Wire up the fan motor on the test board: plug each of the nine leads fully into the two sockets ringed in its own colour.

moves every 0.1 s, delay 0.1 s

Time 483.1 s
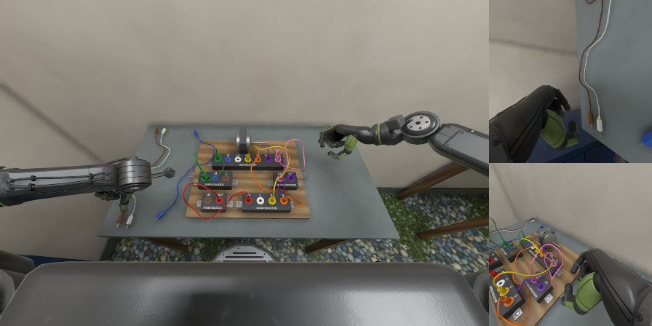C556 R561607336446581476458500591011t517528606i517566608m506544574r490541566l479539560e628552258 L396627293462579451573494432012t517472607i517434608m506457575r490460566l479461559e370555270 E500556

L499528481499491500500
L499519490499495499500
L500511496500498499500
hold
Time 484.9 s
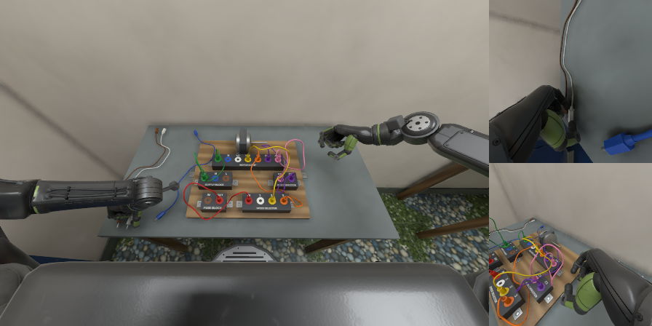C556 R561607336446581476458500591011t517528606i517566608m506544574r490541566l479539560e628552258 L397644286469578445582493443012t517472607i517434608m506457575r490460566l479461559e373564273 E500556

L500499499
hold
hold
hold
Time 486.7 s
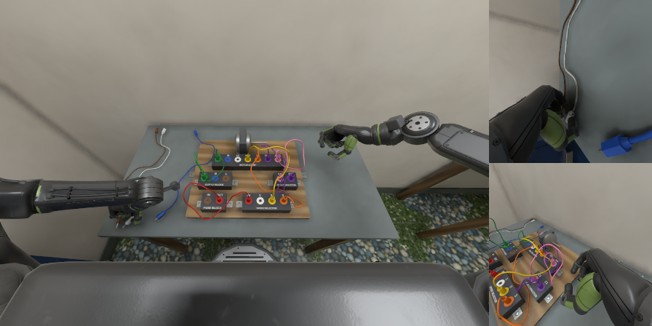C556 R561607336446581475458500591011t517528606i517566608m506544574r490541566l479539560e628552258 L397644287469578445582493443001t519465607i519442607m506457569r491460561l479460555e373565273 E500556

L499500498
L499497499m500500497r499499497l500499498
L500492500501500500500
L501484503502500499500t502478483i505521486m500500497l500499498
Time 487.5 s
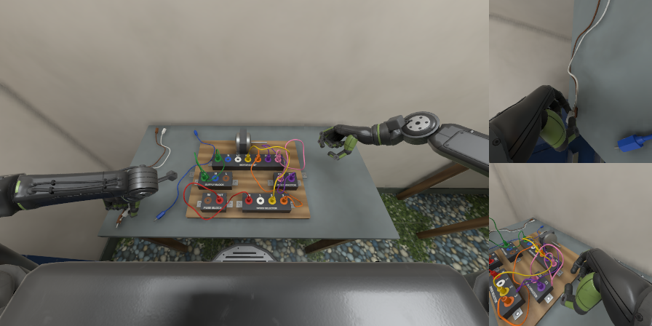C556 R561607336446581476458500591011t517528606i517566608m506544574r490541566l479539560e628552258 L399633293472582451581493442001t519465607i518442607m506456562r490458555l478459551e371561271 E500556

L511464534512503492500t500489493r500498500
L515466537514503491500e498485501
L519469539516503489500e500487503
L523471539517503488500e500489504
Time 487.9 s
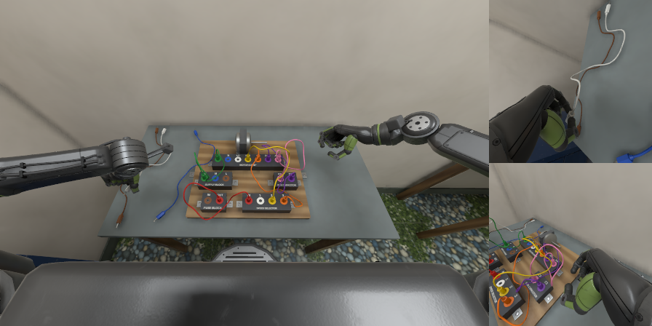C556 R561607336446581475458500591011t517528606i517566608m506544574r490541566l479539560e628552258 L405619309481593469578495438002t518466606i519442608m506455562r490457555l478458550e370554271 E500556

L525473538518503487500
L526475538518503486500
L527476537518503485500
L530478535519503484500t501487492i503512492m500500501l500500501
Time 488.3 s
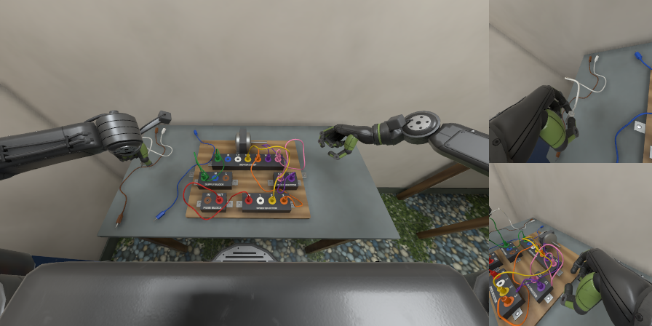C556 R561606335446581476458500591011t517528606i517566608m506544574r490541566l479539560e628551258 L417607328500600495575497433002t518465606i519442608m506455562r490456555l478458550e370550273 E500556

L534480531519503484500t501484490i503515490
L539483526519503483500t502482488i504517488
L543486522518502483500t502479486i504519486e507503513
L547488519518501483500t503477484i505521484
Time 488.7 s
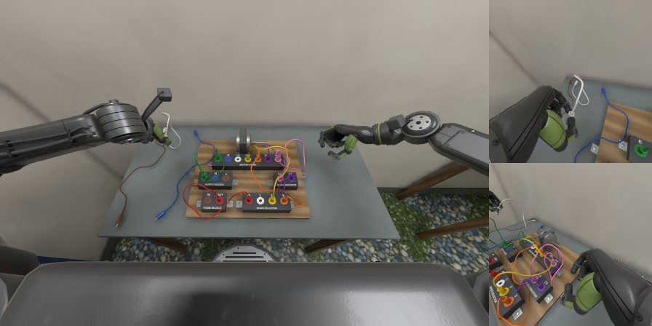C556 R561606335446581476458500591011t517528606i517566608m506544574r490541566l479539560e628551258 L434599343525594523571498430002t518465606i519442608m506455563r490456555l478458551e372551276 E500556

L550491516518501483500t503478485i505521485
L550497511517501484500t502482488i503517488m500500499
L550502507516501485500i504517489e523522524
L549508503513501487500e527526524
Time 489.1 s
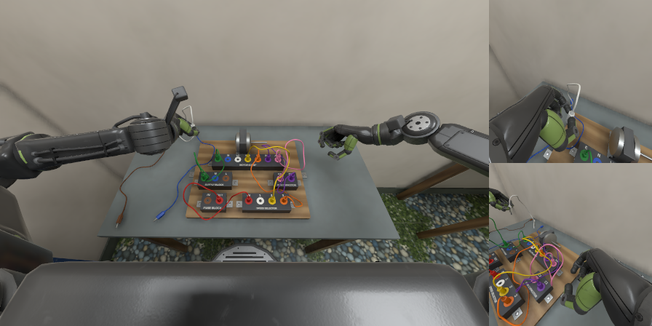C556 R561607335446581475458500591011t517528606i517566608m506544574r490541566l479539560e628552258 L457597350546577545570500428002t519465606i519442608m506455562r490456555l478458551e379557285 E500556

L548514499511501489500t501486491i503514491l500500499e530529523
L544519496509501492500t500490494i502510494e532532519
L538523494507500494500l501500500e530541509
L529526494505500496500e526547498
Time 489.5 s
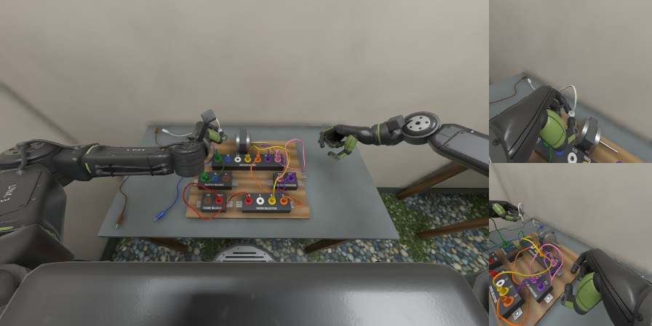C556 R561607335446581475458500591011t517528606i517566608m506544574r490541566l479539560e628552258 L478603351557562555569501428002t518465606i518442608m506455562r490456555l477458550e392569295 E500556

L521527493503500497500t500488493i502511493e520545490
L513528493m500500501e514537487
L508529494t500490494i502510494e510530485
L506526495e508524485
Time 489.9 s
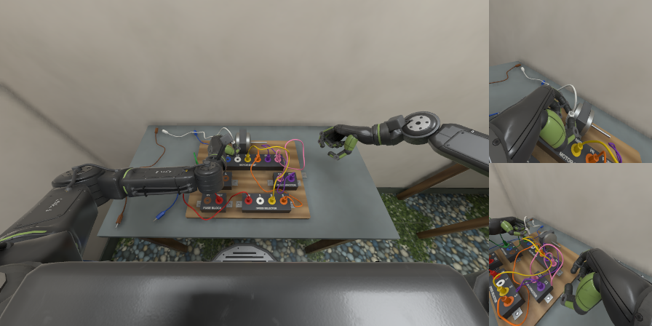C556 R561606335446581476458500591011t517528606i517566608m506544574r490541566l479539560e628551258 L487616348558558557569501428002t518465606i518442608m506455562r490456555l478458550e401588292 E500556

L504521496t501487493i502513493
L503515497
L501510497
Li494509495
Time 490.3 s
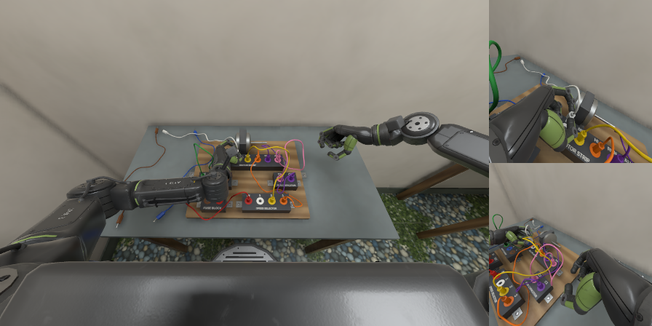C556 R561607335446581476458500591011t517528606i517566608m506544574r490541566l479539560e627552258 L489625347558558557569502428000t516465605i527445607m506455563r490456555l478458550e404596288 E500556

hold
Lt504488494i496510494
Lt504487493i502514491
hold
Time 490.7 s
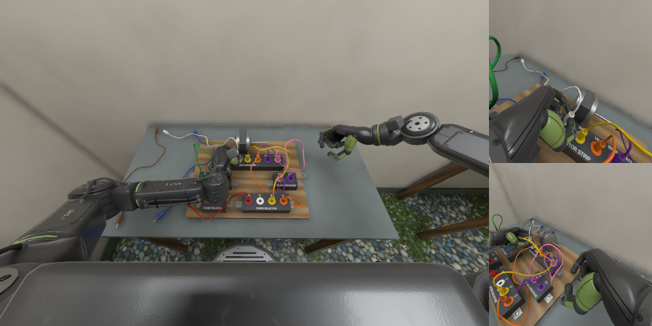C556 R561607335446581475458500591011t517528606i517566608m506544574r490541566l479539560e628552258 L489626347558558557569502428001t516465606i521443609m506455563r490456555l478458550e404597287 E500556

hold
hold
hold
L498500500
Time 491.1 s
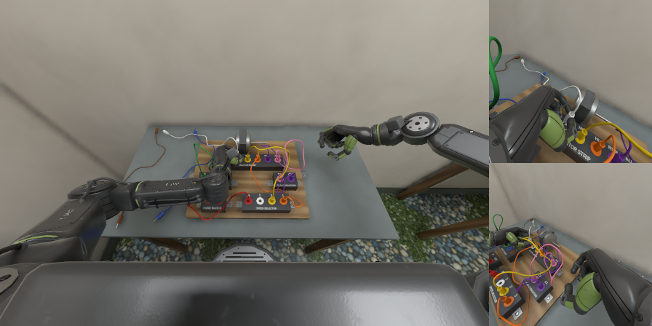C556 R561607335446581475458500591011t517528606i517566608m506544574r490541566l479539560e628552258 L489625347558558557569502428002t516466607i519443609m506455563r490456555l478458550e404596287 E500556

hold
hold
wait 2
L499500499501500497500
L500502499502500493500e498511488
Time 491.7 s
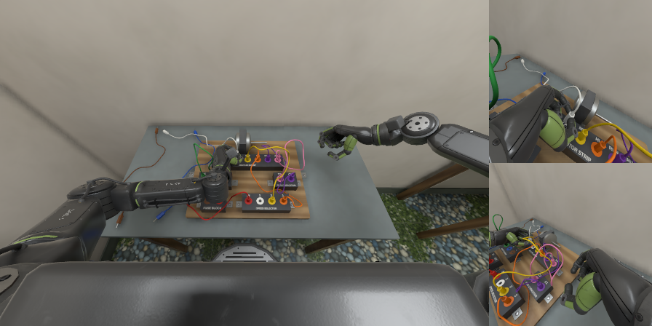C556 R561607335446581475458500591011t517528606i517566608m506544574r490541566l479539560e628552258 L488626347558558557569502428002t516466607i519443609m506455563r490456555l478458550e404596287 E500556

L500504500503500491500e499517481
L499505499503500491500t503484492i503515491e499518479
L499504499503500493500t503482490i503517489e500515482
L499504499502500496500t503479487i504519487e501511487
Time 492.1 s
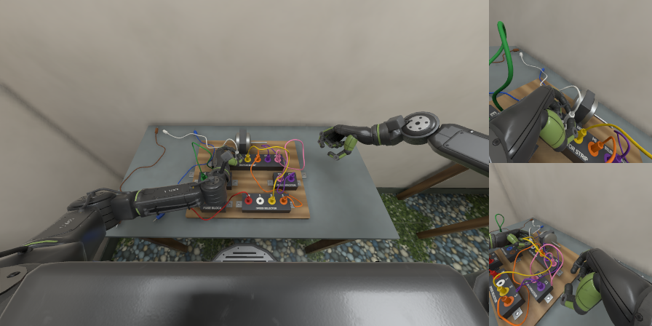C556 R561607335446581476458500591011t517528606i517566608m506544574r490541566l479539560e628552258 L489627347564549559569496428002t516466607i518443609m506455563r490456555l478458550e403602281 E500556

L499503500t504477485i505521485e502507491
L499504500t505474482i506523482e503506492
L499499499t505472480i506525479e500499502
L499498499e499497504
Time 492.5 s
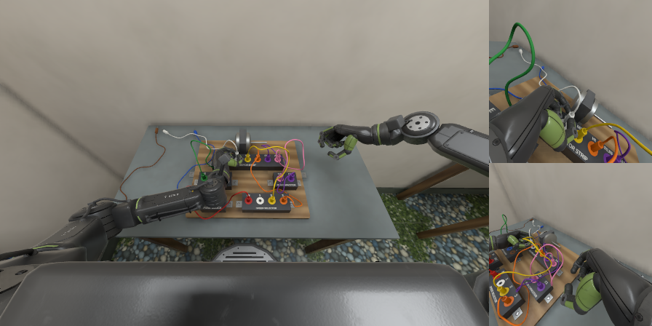C556 R561607336446581476458500591011t517528606i517566608m506544574r490541566l479539560e627552258 L489628347566546560569496428002t516466607i518443609m506455563r490456555l478458550e404606276 E500556

Li506525480
hold
hold
hold
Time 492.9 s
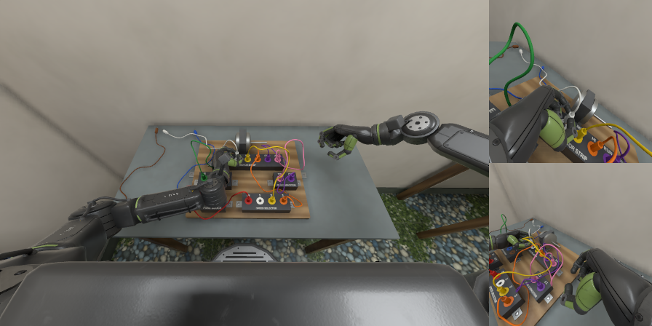C556 R561607336446581475458500591011t517528606i517566608m506544574r490541566l479539560e627552258 L489627347566546560569496428002t516465607i519443609m506455563r490456555l478458550e404605277 E500556

hold
L499493499500500499500e501504496
L499488499i506526479e502506493
L499491499t506474481i506525480e502504495
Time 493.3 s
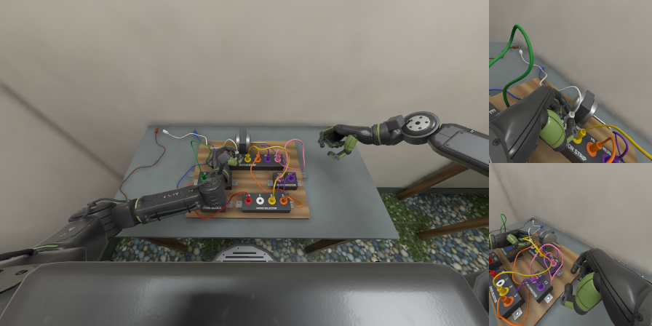C556 R561607335446581475458500591011t517528606i517566608m506544574r490541566l479539560e627551258 L489626347566546560569495428002t516465607i519443609m506455563r490456555l478458550e404605277 E500556

Lt505477485i505522484m500500499
L499498499t504481489i504518488m500499498r499499498l500499499
Lt503485492i503515491m500500498r499500499l500500499
Lm500500499
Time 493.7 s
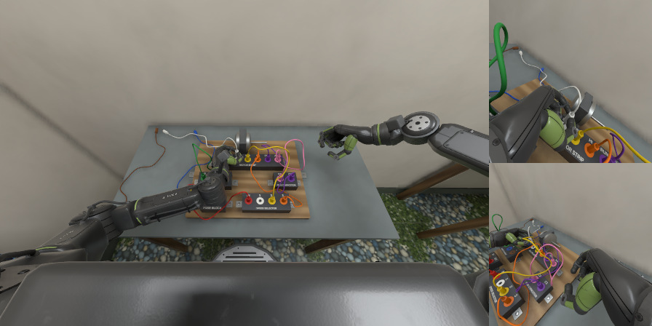C556 R561607335446581476458500591011t517528606i517566608m506544574r490541566l479539560e628552258 L489624347566546560569495428002t516465607i518443609m506454561r490456555l478457550e404606275 E500556

Lm500501501r500501501l500501501
hold
hold
L499500499500500501500
L500502500500500502500
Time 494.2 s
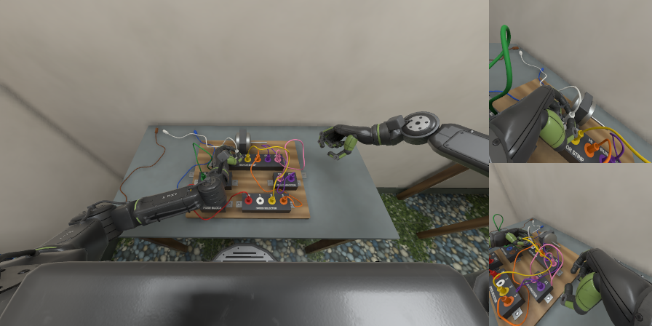C556 R561607335446581475458500591011t517528606i517566608m506544574r490541566l479539560e628552258 L489624347566546560569495428002t516466607i518443609m506455562r490457555l477458550e404606275 E500556

L501504500500500502500
L502504500500500503500
L501504500
L500503500500500501500
